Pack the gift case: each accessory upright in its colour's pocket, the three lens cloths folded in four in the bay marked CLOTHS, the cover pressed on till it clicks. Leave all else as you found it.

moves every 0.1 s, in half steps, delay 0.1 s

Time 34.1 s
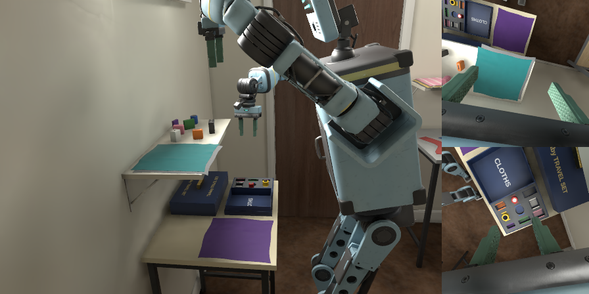C521 R517612594495599489407499538051e577552652 L491525499500600501484501401110e520506438

R479410514498514500500
R468412517498514500505e491462491
R450422523498514500500e479464486
R436434526500516502500
R425450530500516502500
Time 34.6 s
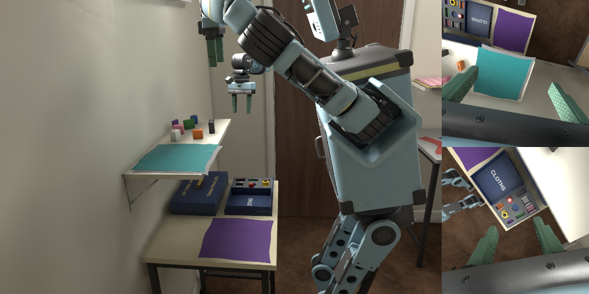C521 R508585599493599488414500551056e573543649 L491525499500600501484500401110e520506438

R419462530498514502500
R413478533498512500500
R409488533500510502500
R407496533500510502500e444488461
R407498533500512502500
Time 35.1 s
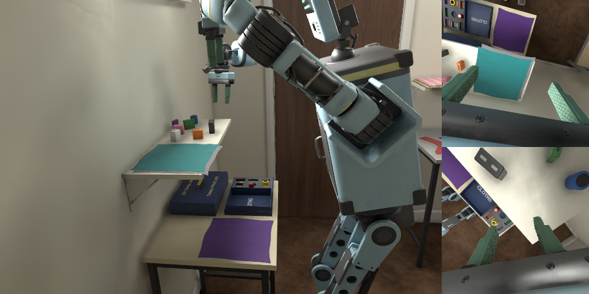C521 R485577607491599487421500561056e559539640 L491525499500600500484500401110e520506438

R407498533500512502500
R409506533500510502500
R415516531500508504500
R428532525502508502500
R453544517502506502500
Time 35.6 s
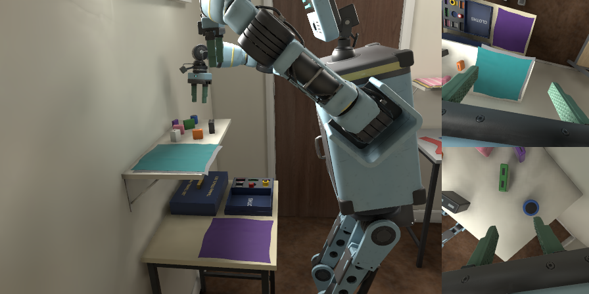C521 R461579616489599487427501568056e541540624 L491525499500600500484500401110e520506437

R479548508
R494538505
R498524502
hold
hold
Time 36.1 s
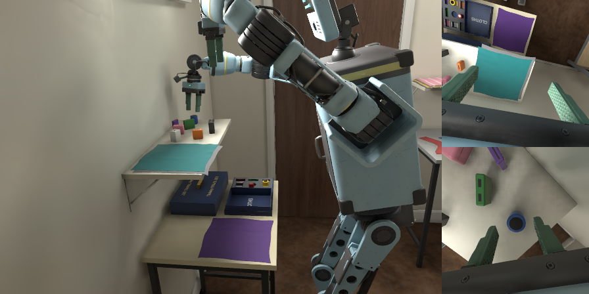C521 R457588617488599488428500570056e539544623 L491525500500600501484500401110e521506438

R500500500
hold
hold
R500504500
R500510500
R500518500
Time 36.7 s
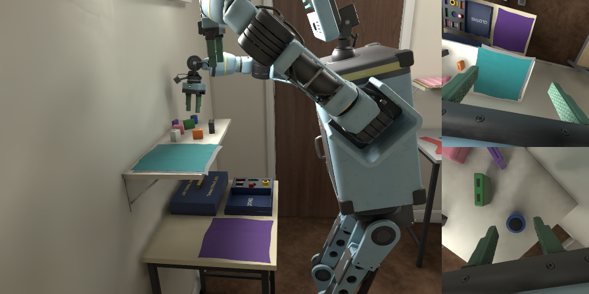C521 R456589617488599488428499570056e540545624 L491525499500600501484501401110e521506437

R500524500498502500500
R502528502
R502528502
R500520500
R500512498
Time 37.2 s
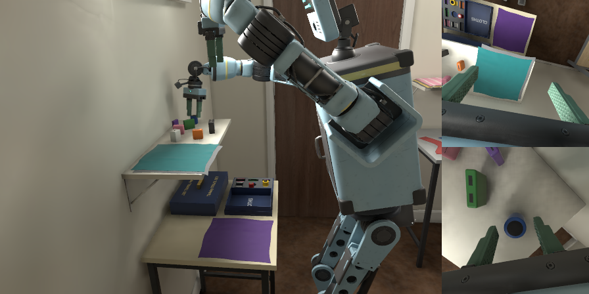C521 R457595617488598488429500570056e540548625 L491525500500600501484500401110e520506437

hold
R500502500
R500500502500500500497
hold
R500500500500500500497
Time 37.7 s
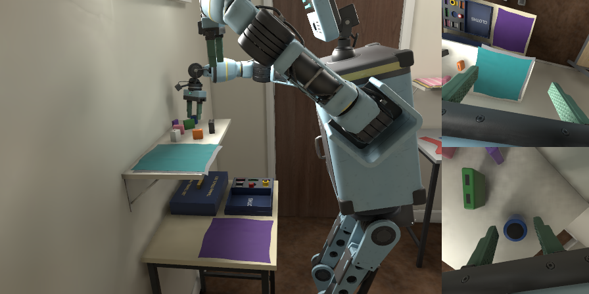C521 R457596617488598488429500570053e540548625 L491525499500600501484501401110e521506437

hold
R500500500500500500497
hold
R500500500500500500497
hold
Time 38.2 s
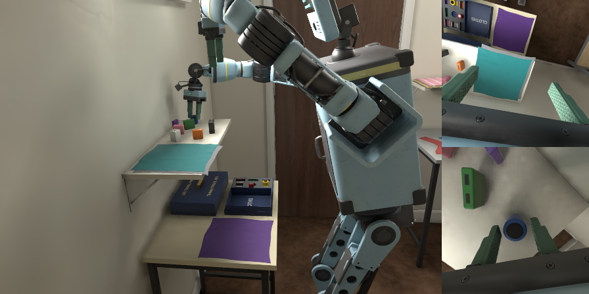C521 R457596617488598488429500570044e540548625 L491525499500600501484500401110e521506437

R500500500500500500497
hold
R500500500500500500497
hold
R500500500500500500497
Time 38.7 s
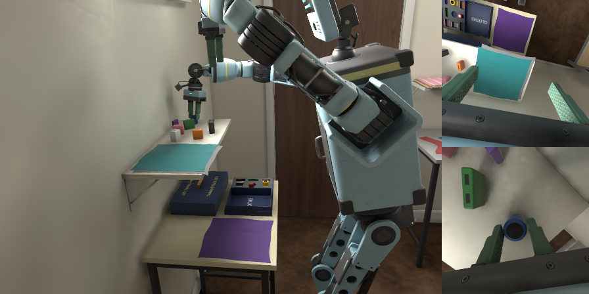C521 R457596617488598488429500570038e540548625 L491525499500600501484500401110e521506437

hold
R500500500500500500497
hold
R500500500500500500497
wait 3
R500492500
R500484500
R500472498
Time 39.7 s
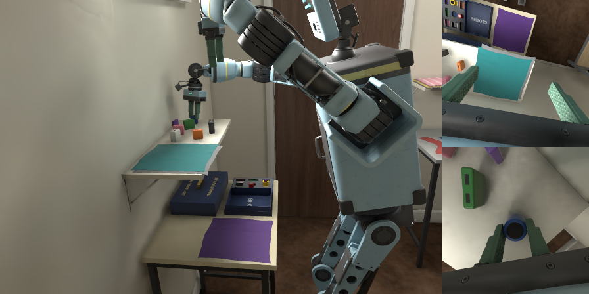C521 R457596618488598488429500570033e540548625 L491525499500600501484500401110e520506437

R500462498
R502448498
R512438497
R537444490
R565456483e558472553
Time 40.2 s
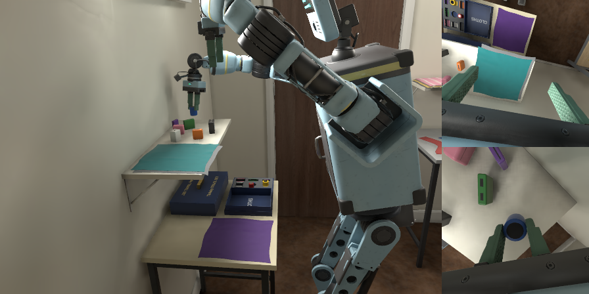C521 R459582617488598488429500570033e543541626 L491525499500600501484501401110e521506437

R584476480
R592496477
R594504475
R594506475
R594508475
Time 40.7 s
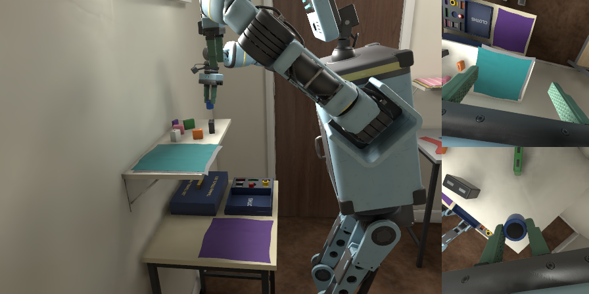C521 R482579611487598488429499570033e562540643 L491525500500600501484501401110e520506438

R592512477
R590520477e565510532
R586532477
R578548478
R568562481
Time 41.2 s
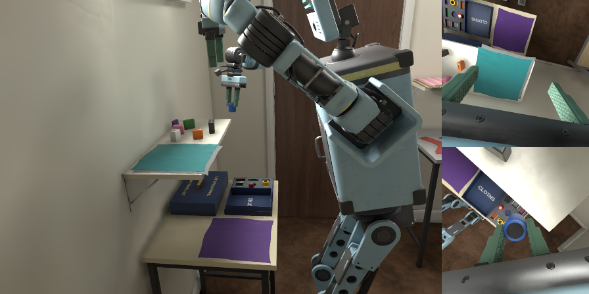C521 R506585605487598488429499570033e579545651 L491525499500600501484501401110e520506438

R555576486500498498500
R541584490
R525590493
R514592497
R508596497e502522502
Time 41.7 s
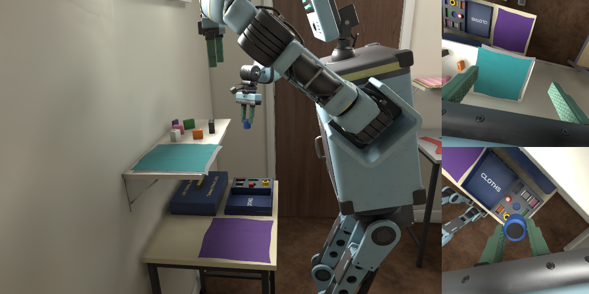C521 R518607602487598488428499570033e586554654 L491525499500600501484501401110e520506437

R504596500e496518500
R502594500
R504594500
R502594500
R502594500
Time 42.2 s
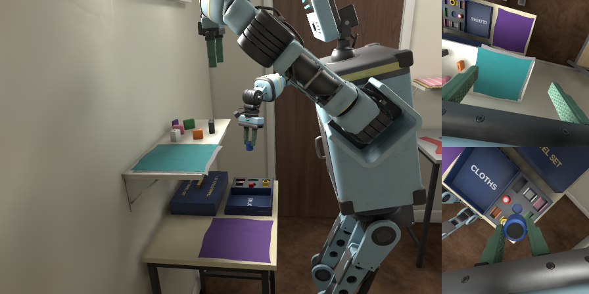C521 R519633601488598488428500570033e584561654 L491525499500600501484501401110e520506437

R504592500
R504592500500502500500e477524492
R502582500e475522490
R500570500e477522492
R502556500
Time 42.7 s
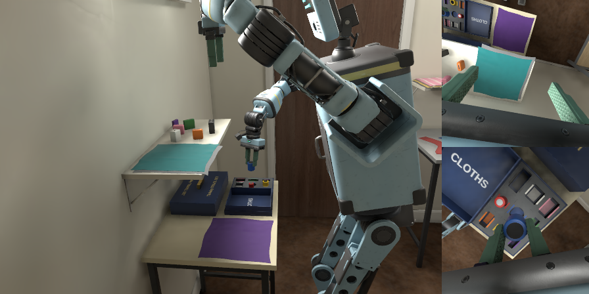C521 R520658601488599488429500570033e577568652 L491525499500600501484500401110e520506438

R500542500
R498532500
R502534500
R500528500
R500518500
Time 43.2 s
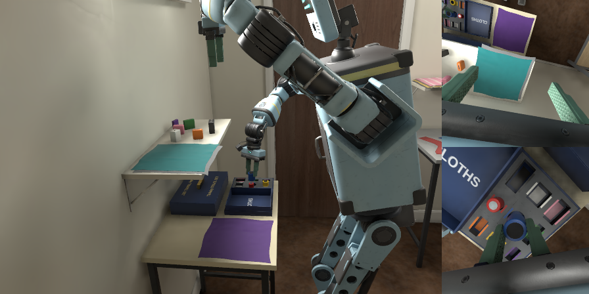C521 R520669601488599488429500570033e574572650 L491525499500600501484501401110e520506438

R500508500
R500502500
hold
hold
R500502500
R500504500
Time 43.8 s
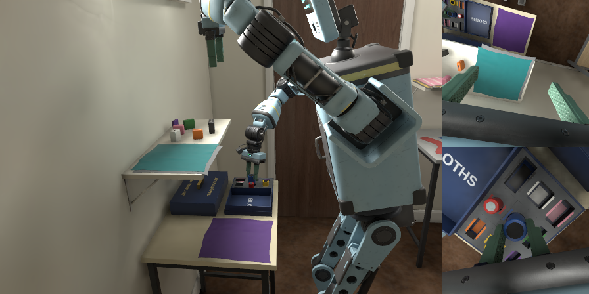C521 R520671601488599488429500570033e574573650 L491525499500600501484500401110e520506438

R502510500500500502500
R502514500
R502516500
R500516500500498500500
R500516500
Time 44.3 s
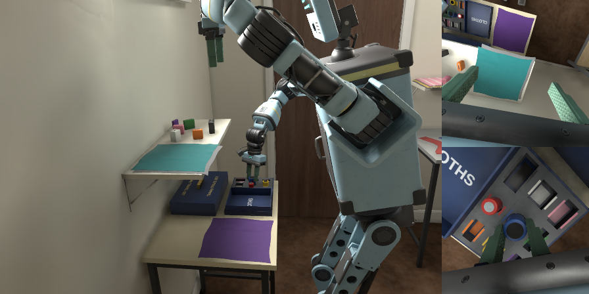C521 R520675601487598488428499570033e573575649 L491525499500600501484500401110e520506438

R500514500
R500512500
R500508500
hold
R500500500
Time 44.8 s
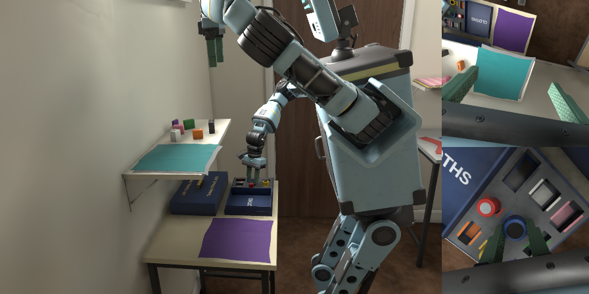C521 R520678601487598488428499569033e572576649 L491525499500600501484500401110e520506438

hold
hold
R500500500500500500508
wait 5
R500494500
R500484500
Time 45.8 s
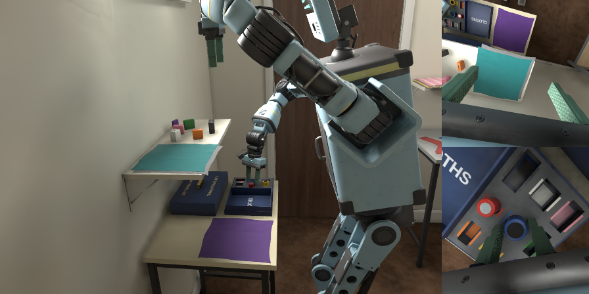C521 R520677601487598488428499569041e572576649 L491525499500600501484501401110e520506438

R500474500
R500468500e509480505
R500456500e511474507
R498444500500498500500
R499432494498494500500
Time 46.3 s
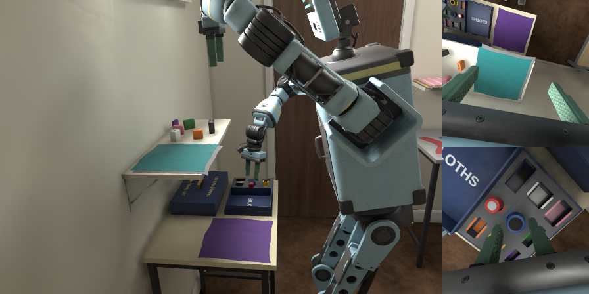C521 R520666601487598488428499569041e575571651 L491525499500600500484500401110e520506437

R495418492498490502500
R497412490498488502500
R497410488498488500500
R495408488498486500500
R493408489498486500500e511466505
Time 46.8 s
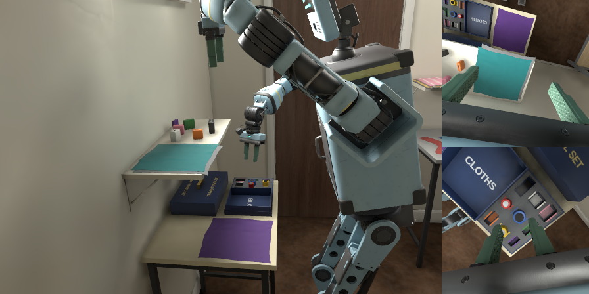C521 R519642598487598484420499561041e582563653 L491525499500600501484501401110e521506437

R493408489496486502500e510466503
R495406488496486502504
R497406488498486500500
R495408488498486500500
R493410489496486500500
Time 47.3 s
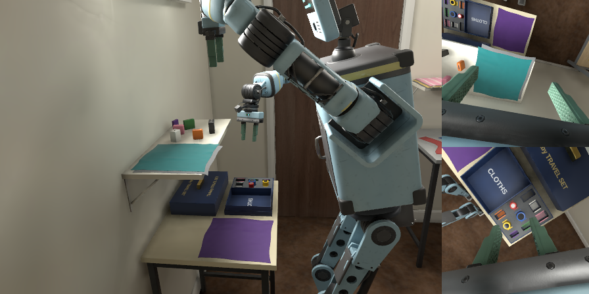C521 R518616595488597480413499550045e584555654 L491525499500600501484501401110e520506437

R493408489496486500500
R493408487498486502500
R488408485498484502500e483464492
R480410484496482500500e473460487
R470414483496482500500
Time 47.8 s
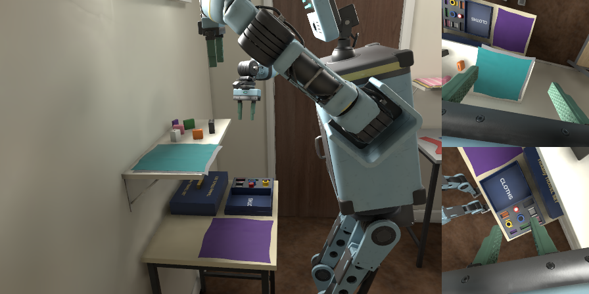C521 R515591591490596476407499536045e580547652 L491525499500600500484500401110e520506438

R456422480496480500500
R443434478496478500503
R429452477494476501500
R419470474494476503500
R413486475496478502500e427484453
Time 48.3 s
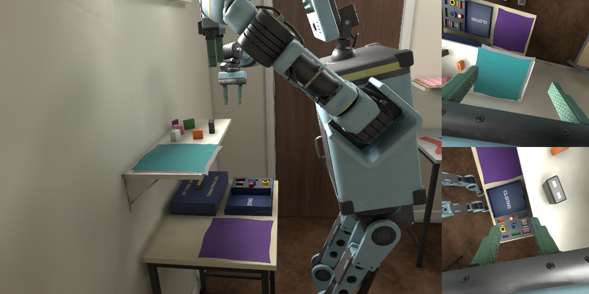C521 R498575585495595469401500515048e563540643 L491525499500600500484500401110e520506438

R413496477496480502500
R422512480496482500500
R436532482496484500500
R459542490498490502500
R481544496
